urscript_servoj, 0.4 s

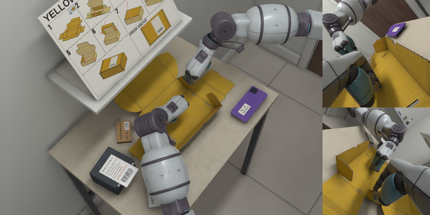R joints 121 36 -82 81 108 -58 -59, 878 -53 80, 27 6 -96, -4 100 5, 0, tips 20 47 153, 25 69 155, 9 56 78. L joints 87 30 -37 86 88 -72 -65, 854 74 22, 31 -26 -92, 7 97 -25, 0, tips 29 -55 100, 28 -50 149, 8 -54 93. Torso joints 283. Base. Camera 323 661 1338, 38 -37 -85, -75 -66 -5
servoj([2.1202, 0.6250, -1.4379, 1.4071, 1.8931, -1.0106, -1.0269]) # right
rq_move(255) # right
set_thumb([0.020, 0.047, 0.153]) # right
set_index([0.025, 0.069, 0.155]) # right
set_middle([0.009, 0.056, 0.078]) # right
servoj([1.5262, 0.5297, -0.6433, 1.4945, 1.5374, -1.2593, -1.1361]) # left
rq_move(255) # left
set_thumb([0.029, -0.055, 0.100]) # left
set_index([0.028, -0.050, 0.149]) # left
set_middle([0.008, -0.054, 0.093]) # left
set_torso([0.283])
set_base([0.000, 0.000, 0.0000])

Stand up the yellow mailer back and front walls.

servoj([2.1279, 0.6846, -1.4206, 1.4500, 1.9338, -0.9690, -0.9246]) # right
rq_move(228) # right
set_thumb([0.022, 0.034, 0.153]) # right
set_index([0.023, 0.082, 0.154]) # right
set_middle([0.009, 0.055, 0.086]) # right
servoj([1.5162, 0.5256, -0.6486, 1.4742, 1.5315, -1.2537, -1.1575]) # left
set_index([0.029, -0.044, 0.146]) # left
set_base([0.000, 0.000, -0.0003])
